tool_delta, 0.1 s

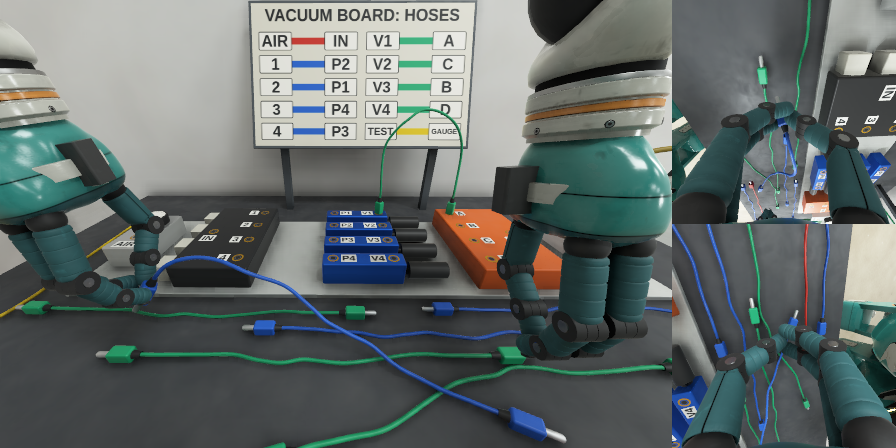R 163 168 124, 6 97 -22, -4 -22 -97, 0, tips 0 -5 145, 12 3 146, -12 4 146. L -199 165 182, 14 99 4, 8 -5 100, 0, tips 0 9 143, 12 2 143, -12 -12 147. Base. Head 0 29. Camera 247, 0 48 88, 100 0 0

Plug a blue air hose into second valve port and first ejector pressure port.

R499500500500501500500t500501500i500499500m500499499 L500500500t500491496i500503499m500518492
